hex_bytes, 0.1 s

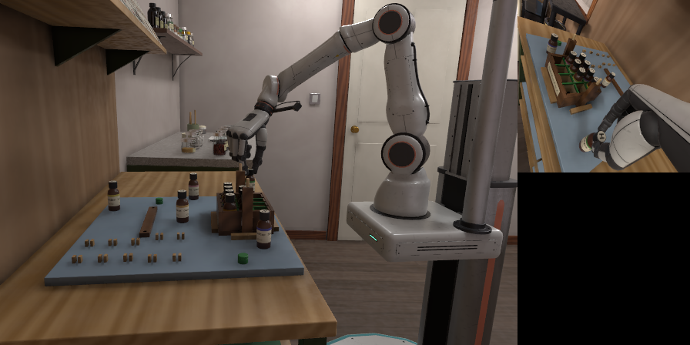R -24 241 1187, 0 100 0, -70 0 -71, 7, tips 21 44 176, 23 83 178, 9 62 100, -14 57 89, -30 57 80. Base. Camera 365, 1 21 98, 100 -2 0

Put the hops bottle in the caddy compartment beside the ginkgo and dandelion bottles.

81E82B6D0800800800FFF8008008008008008008018027E78008027F27F980A7F0800800800
